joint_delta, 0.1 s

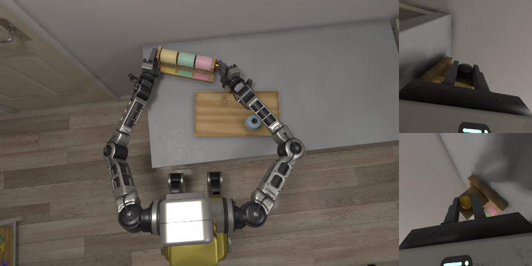R joints 81 40 -81 80 -116 25 130, 690 -137 869, 80 47 -38, -48 11 -87, 27. L joints 65 25 -56 63 19 -24 -49, 763 159 868, 96 -23 -18, 17 -4 98, 33. Torso joints 226. Base. Camera 210 -36 1905, 16 0 -99, -3 -100 -1

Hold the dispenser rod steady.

R500500500500500500500494 L500501499501499500498467 B500500500
